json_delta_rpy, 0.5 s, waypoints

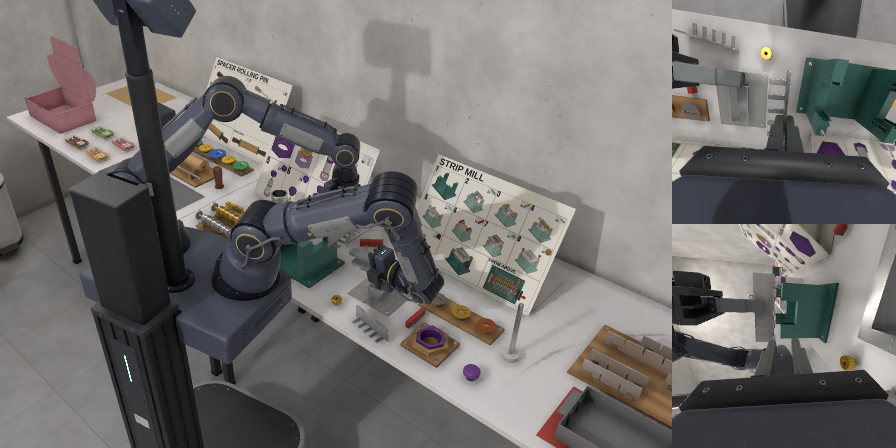R 276 -335 142, 24 96 -16, 10 -19 -98, 21. L 338 -267 180, -1 0 -100, 17 99 0, 3. Base. Camera -879 -945 1148, 71 41 -57, 50 -87 0

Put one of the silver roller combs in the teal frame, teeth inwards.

{"right": {"position": {"x": -35.2, "y": -33.2, "z": -24.6}, "rotation": {"roll": -34.5, "pitch": -6.0, "yaw": 28.0}, "grip": 0.22}, "left": {"position": {"x": -12.3, "y": 60.9, "z": 23.5}, "rotation": {"roll": 0.1, "pitch": -0.5, "yaw": 31.6}, "grip": 0.00}, "base": {"forward": 0.1, "left": 0.0, "turn_left": 0.0}}
